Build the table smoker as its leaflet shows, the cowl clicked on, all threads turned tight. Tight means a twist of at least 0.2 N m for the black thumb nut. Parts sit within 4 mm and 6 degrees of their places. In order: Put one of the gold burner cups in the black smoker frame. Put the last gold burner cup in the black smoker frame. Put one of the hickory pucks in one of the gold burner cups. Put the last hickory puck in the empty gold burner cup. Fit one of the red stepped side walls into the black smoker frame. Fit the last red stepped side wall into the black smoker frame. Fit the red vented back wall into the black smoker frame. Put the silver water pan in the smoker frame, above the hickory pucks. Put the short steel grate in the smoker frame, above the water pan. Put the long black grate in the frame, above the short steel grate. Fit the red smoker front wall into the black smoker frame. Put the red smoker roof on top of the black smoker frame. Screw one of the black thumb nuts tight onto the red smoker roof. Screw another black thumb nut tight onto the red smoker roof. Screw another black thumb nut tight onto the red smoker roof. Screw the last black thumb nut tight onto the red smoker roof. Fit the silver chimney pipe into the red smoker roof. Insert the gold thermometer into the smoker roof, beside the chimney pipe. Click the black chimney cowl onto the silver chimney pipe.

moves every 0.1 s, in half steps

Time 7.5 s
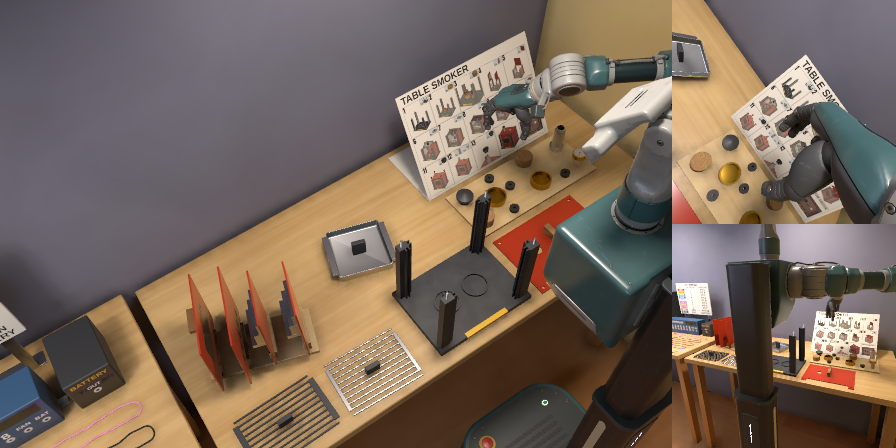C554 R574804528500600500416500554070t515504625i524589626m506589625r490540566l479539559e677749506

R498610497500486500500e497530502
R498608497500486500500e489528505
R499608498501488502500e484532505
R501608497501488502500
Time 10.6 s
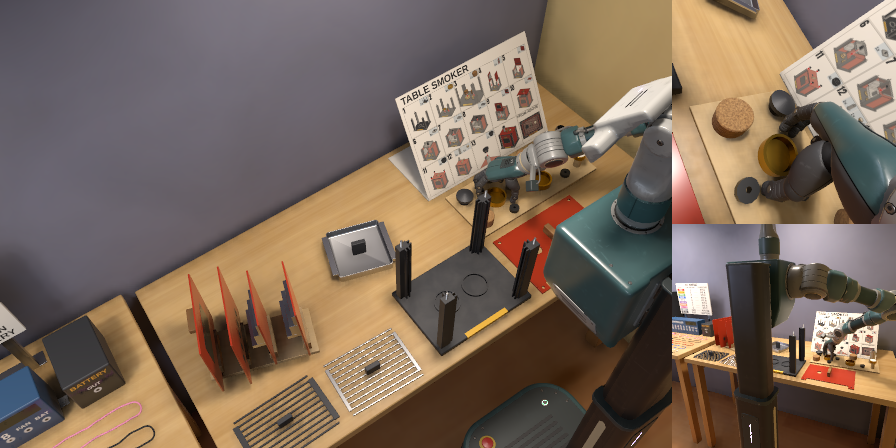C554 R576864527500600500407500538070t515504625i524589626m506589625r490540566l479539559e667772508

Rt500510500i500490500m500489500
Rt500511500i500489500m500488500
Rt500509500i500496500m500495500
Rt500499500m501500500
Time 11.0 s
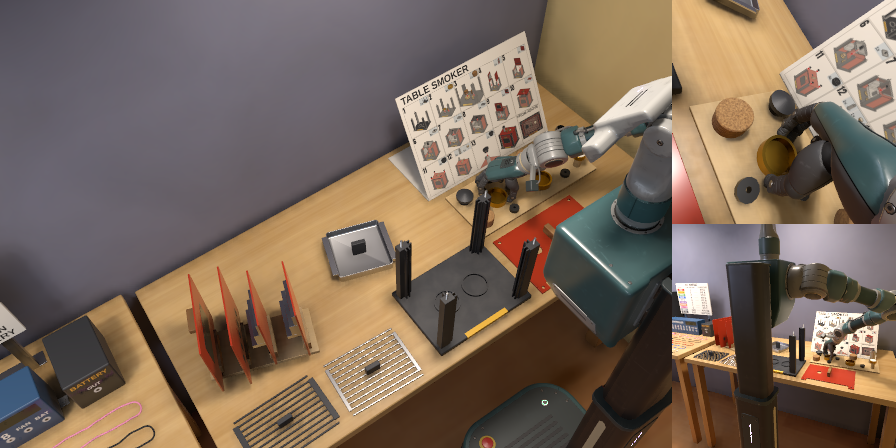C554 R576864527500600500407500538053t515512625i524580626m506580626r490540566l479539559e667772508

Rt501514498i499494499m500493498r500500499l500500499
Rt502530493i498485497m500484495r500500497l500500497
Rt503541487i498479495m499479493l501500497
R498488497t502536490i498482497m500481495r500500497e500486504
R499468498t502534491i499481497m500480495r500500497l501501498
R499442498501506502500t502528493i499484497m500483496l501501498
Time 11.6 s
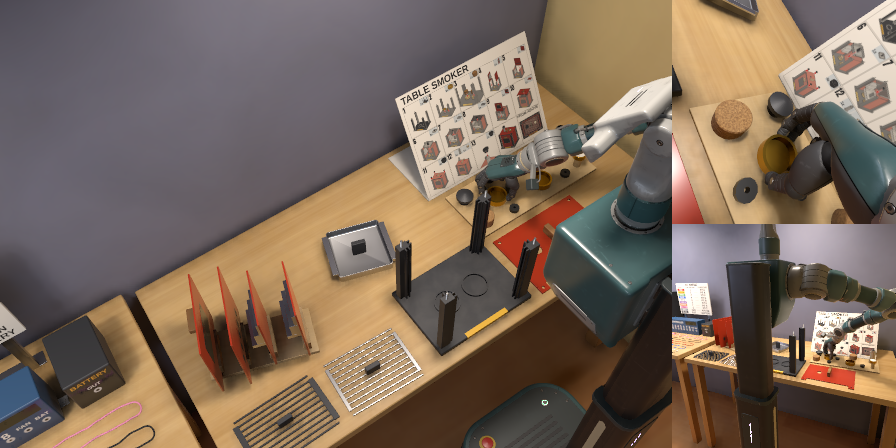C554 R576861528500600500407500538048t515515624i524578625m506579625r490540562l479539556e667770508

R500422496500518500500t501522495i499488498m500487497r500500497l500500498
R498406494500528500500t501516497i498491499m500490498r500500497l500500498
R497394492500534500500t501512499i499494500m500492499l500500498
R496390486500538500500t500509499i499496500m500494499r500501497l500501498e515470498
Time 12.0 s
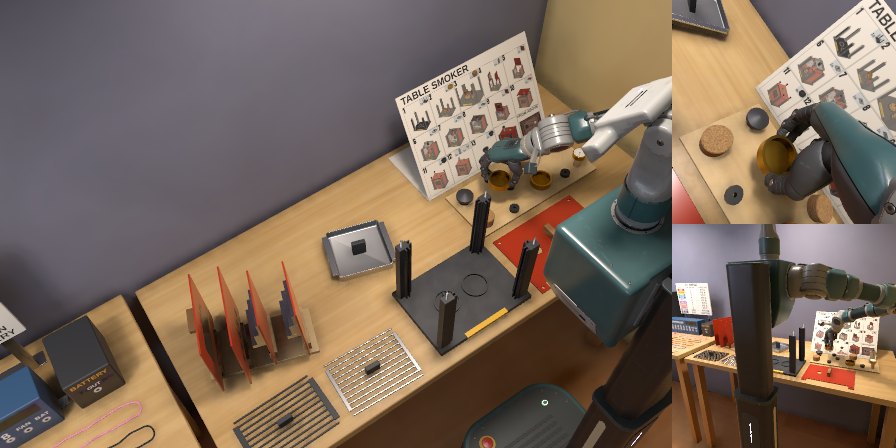C554 R575843527499600500416499554049t515514624i524577625m506578625r490540559l479540553e673765507

R494390480499540498500t500509499l500501498e505468504
R488392470499540498500e492474510
R484394460499540498500t501514498i499494499m500493498r500501499l500501499e479476516
R481402448499540498500t501518498i499493499m500491498
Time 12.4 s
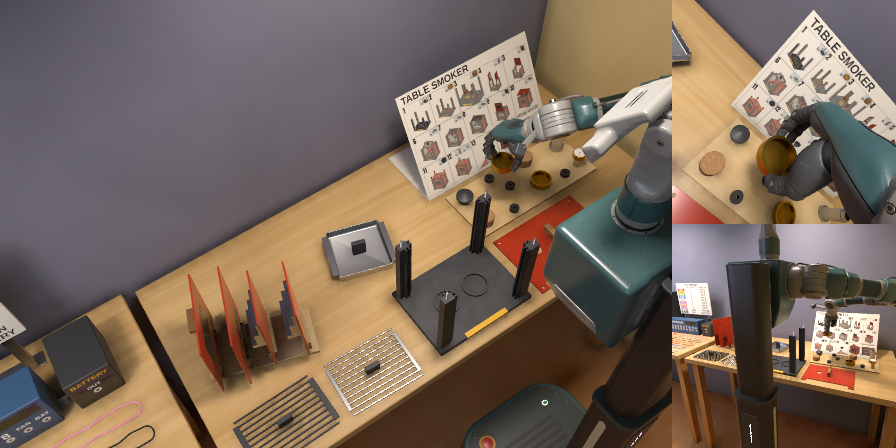C554 R574820522499600500435500576050t515513624i524577626m506578626r490541557l478541551e672759508

R478410436501538497500t501519498i499492499r499502499
R473420425501538497500m500490498
R470432415499540498500
R466444405499540498500t501517498m500491498e376482536
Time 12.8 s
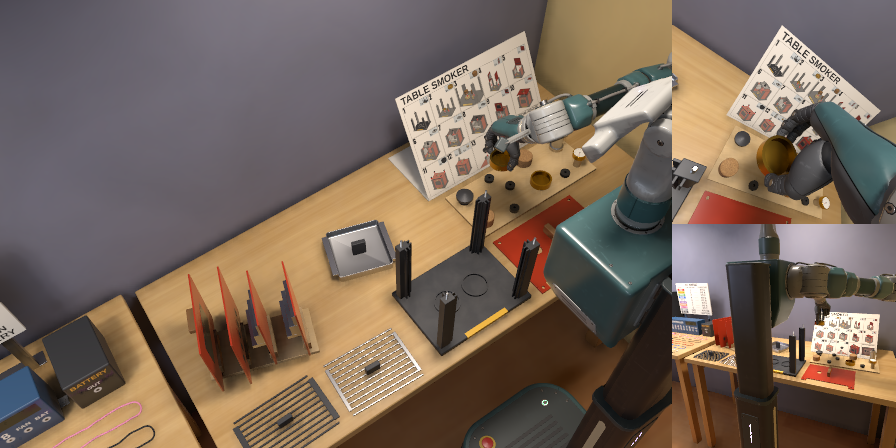C554 R569803508499600500459500591049t515514625i524577626m506578626r490543556l478542551e656757515

R463456398499540498500e356458530
R463468393499538498500t501516498i499493499e339438515
R465476392501540497500
R464486390500540496500t501515498m500492498e331424477
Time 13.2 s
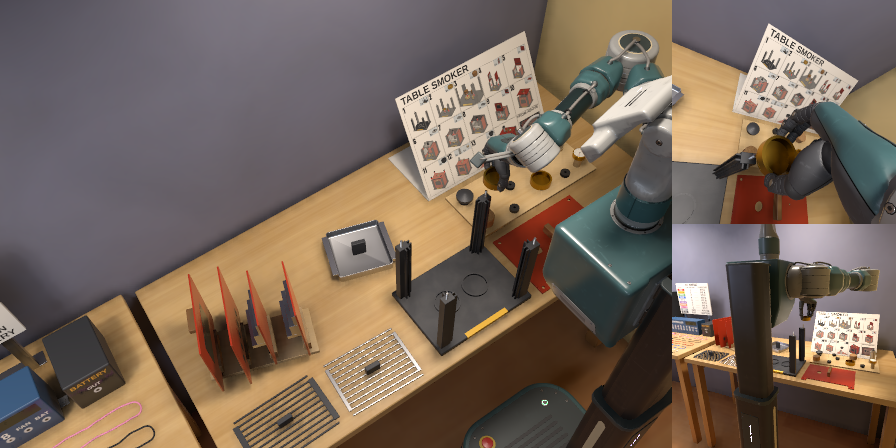C554 R561796487499600501486499599049t515513625i524577626m506578626r490543556l478542551e624748518

R464494390498540497500e340406457
R467498400501536497500e359416443
R471506409499532498500e384444441
R478512431499526498500e416458449
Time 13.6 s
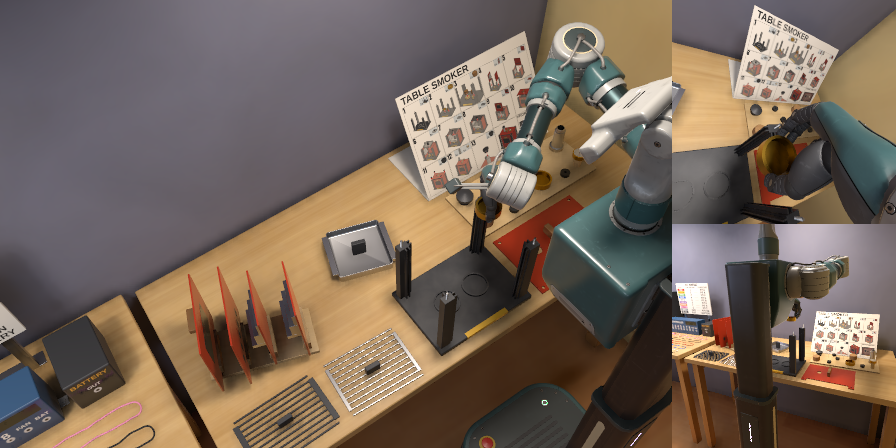C554 R554795467499600501512499599049t515513625i524577626m506578626r490543556l478542551e594732508

R487516456499518498500e448472462
R494512475497510499500e474488478
R498506489e493496493
hold
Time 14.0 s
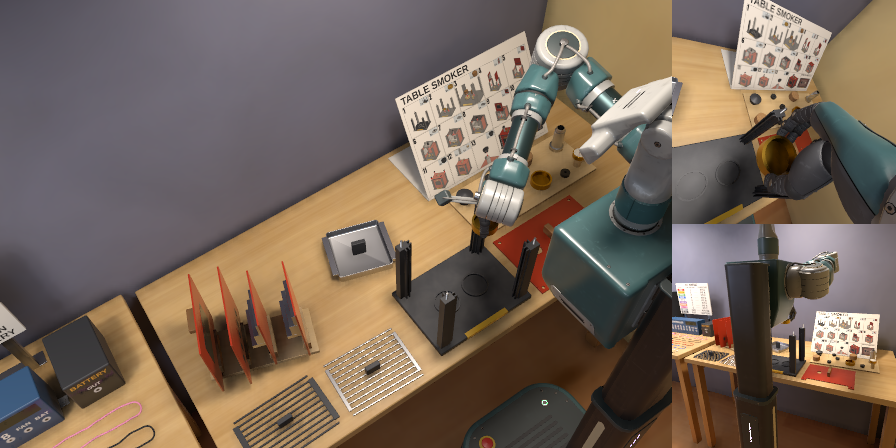C554 R552798461500600500521500598049t515513625i524577626m506578626r490543556l478542551e586728502

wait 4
R501500497
hold
hold
R501518497502500499500e493492493
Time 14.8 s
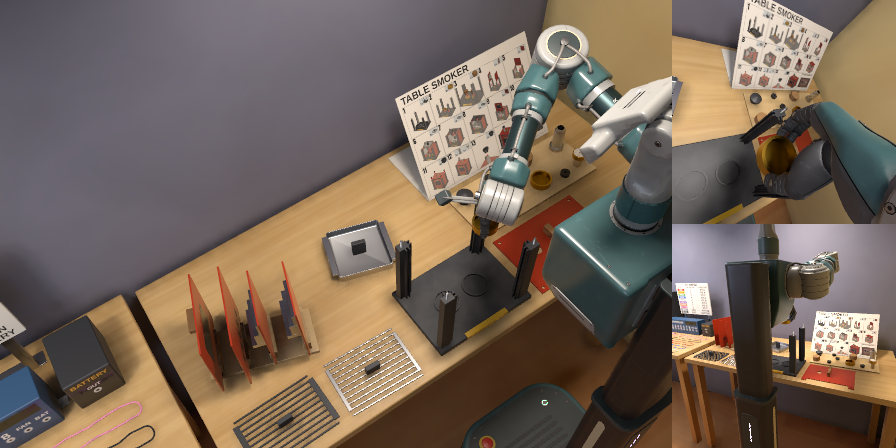C554 R552798461500600500521500598049t515513625i524577626m506578626r490543556l478542551e586728502

R499538498503500501500e486484485
R497558499503500501500e479492482
R497574502503500501500e481536496
R498590501e487602513
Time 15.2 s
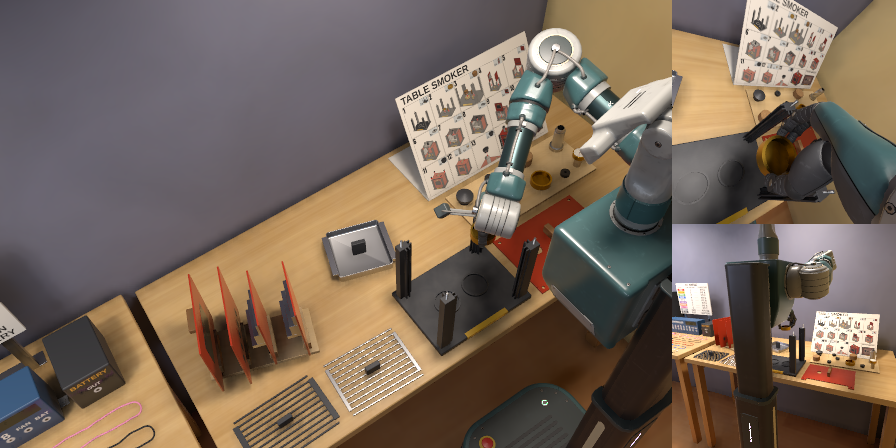C554 R552809462500600502521499598049t515513625i524577626m506578626r490543556l478542551e582729500

R500600500501500502500e494626516
R502606499
R500606496e503608501
R498604494e514616500
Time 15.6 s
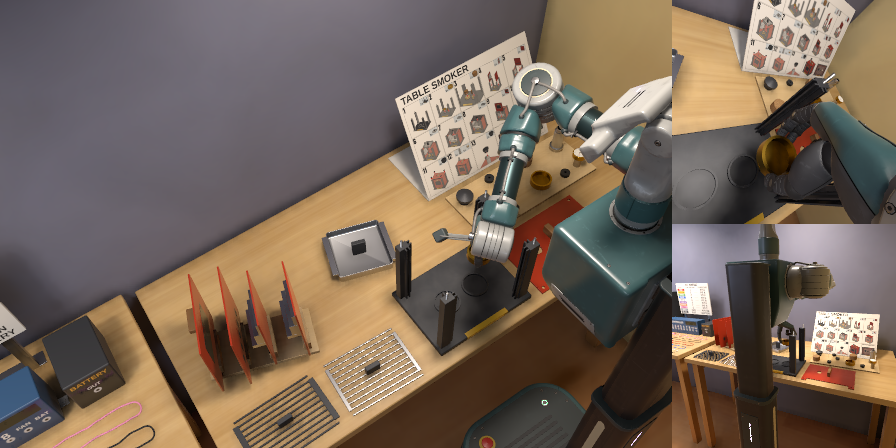C554 R552831462500600502521498598049t515513625i524577626m506578626r490543556l478542551e581753501

R501602497e524616497
R500590500
R501574497
R499552498
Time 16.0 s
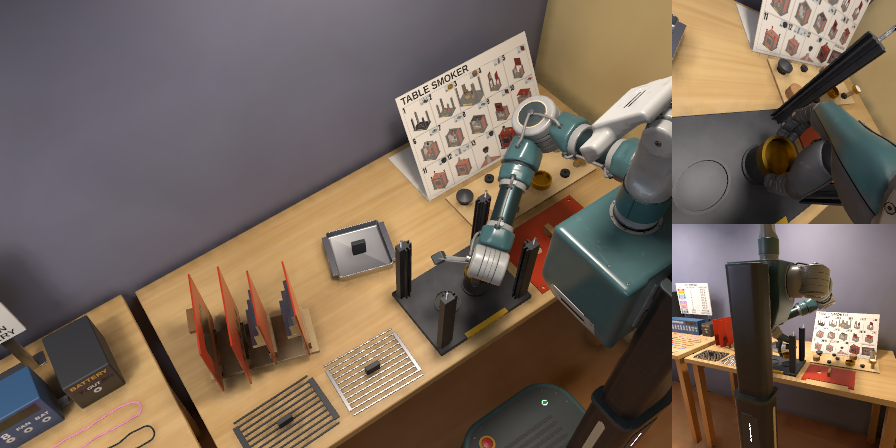C554 R552851462500600502521498598049t515513625i524577626m506578626r490543556l478542551e584772499

R499536498e511532495
R499518498t500515498
hold
hold
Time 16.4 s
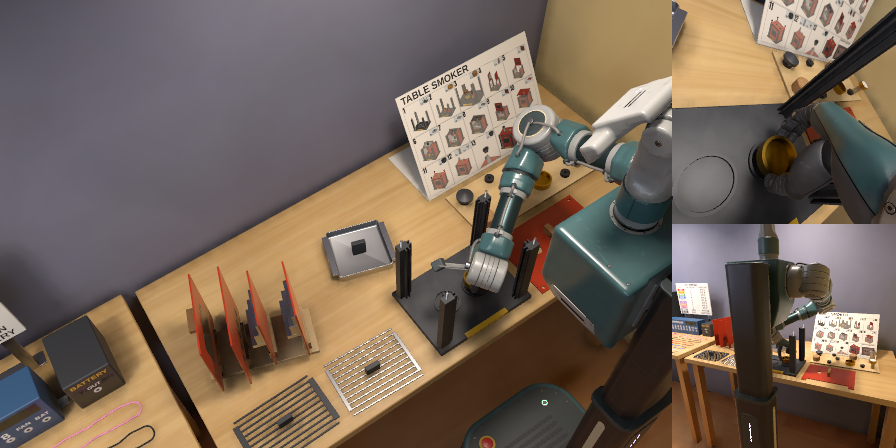C554 R552856462500600502521498598049t515513625i524577626m506578626r490543556l478542551e585776498

hold
R501508497e507512500
R500516496e511524498
R501518497e512526497
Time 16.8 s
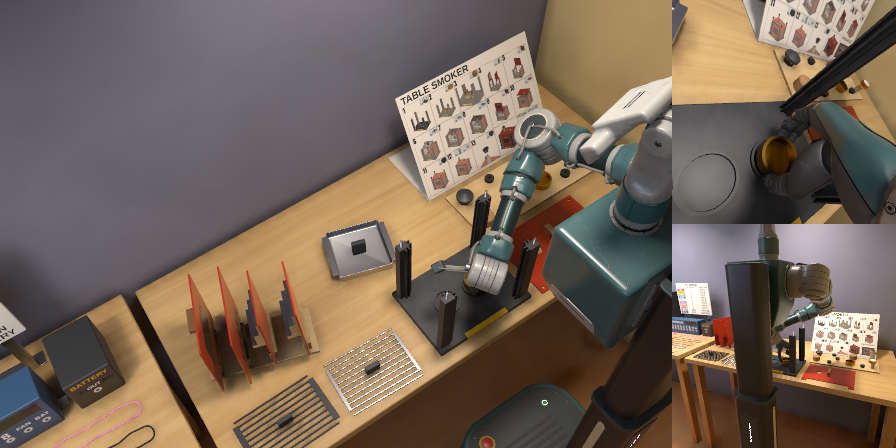C554 R552858462500600502521498598049t515513625i524577626m506578626r490543556l478542551e586779498

R499514498e513522499
R502512499
R504510500
R504510500
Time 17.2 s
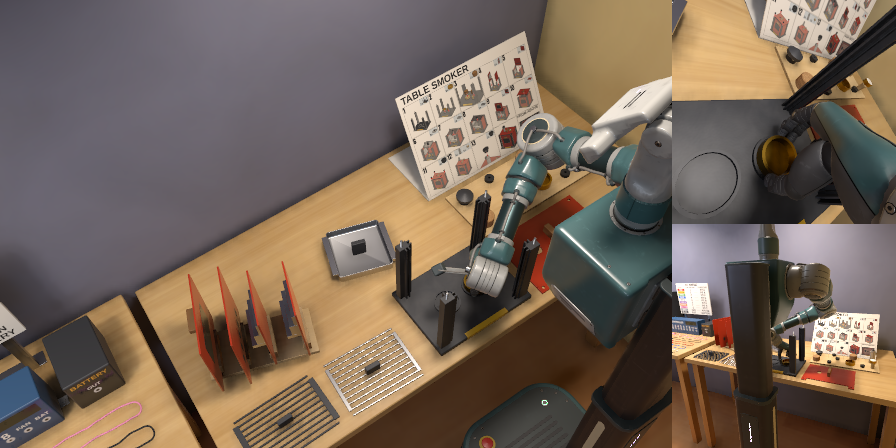C554 R552860462500600502521498598049t515513625i524577626m506578626r490543556l478542551e588782498

R501508497e511516498
R498506497
R499502498
hold
Rt500517498m500491498
Rt500513498i500495499m500493498
Rt500504500i500498500m500498500
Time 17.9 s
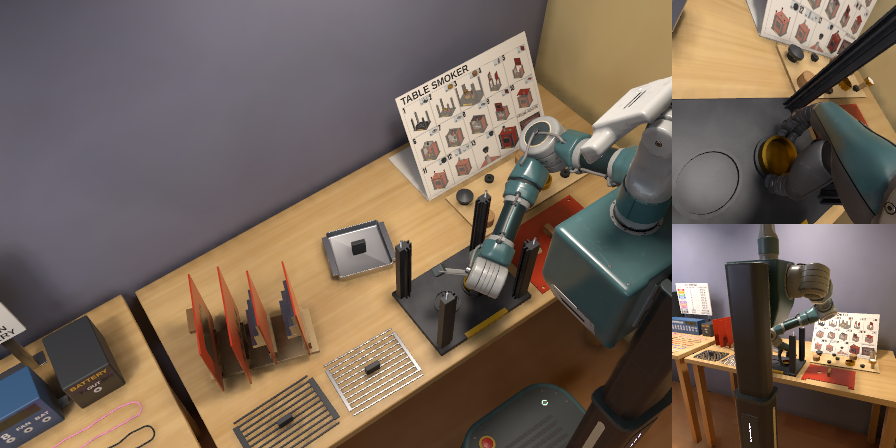C554 R552861462500600502521498598049t514513624i524577625m506578625r490543556l478542551e589784498

R501500497t500499500i500501500m500501500
R501498497t500499500i500502500m500501500
Rt500498500i500502500m500502500
R499496498t500498500i500502500m500502500
Rt500495500i500506500m500506500r500499501l500499501
R501496497t500492500i500510500m500510500r500497503l500500503
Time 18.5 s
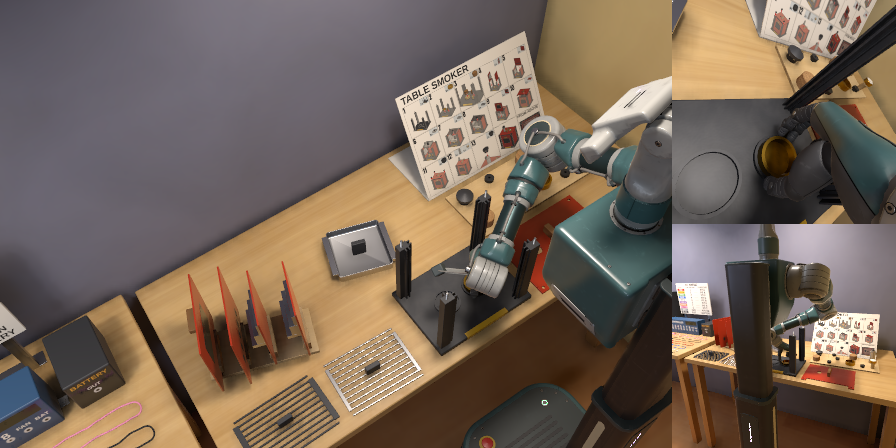C554 R552861462500600502521498598057t515509624i524581626m506581626r490542556l478541551e589784498

R501494497t500495500m500508500r500498506l500499503
R501478497l501498506
R499458498
R499434498r500500502l500500503
